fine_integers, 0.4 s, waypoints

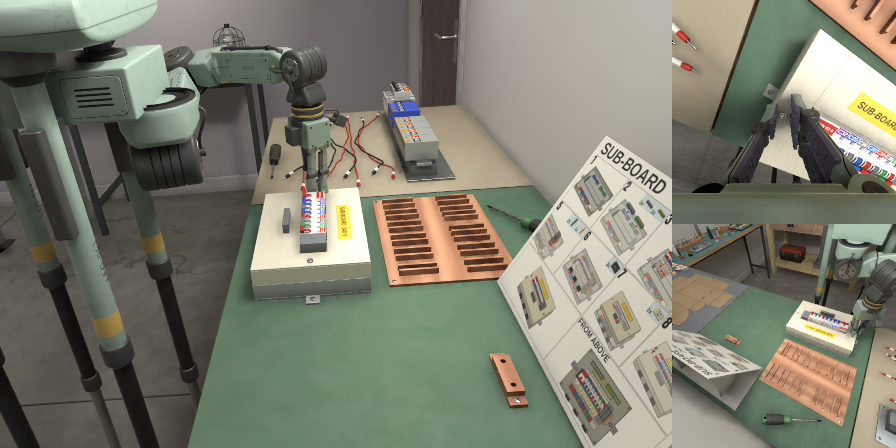R 470 139 80, 0 0 -100, 50 -87 0, 16. Base. Camera 521 -891 527, -1 88 -47, 100 -2 -6
47035,13890,8021,-30336,-8078,8,1626,0,0,0

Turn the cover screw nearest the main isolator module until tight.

46611,14240,8022,-23653,-20640,13,1629,-16,0,0
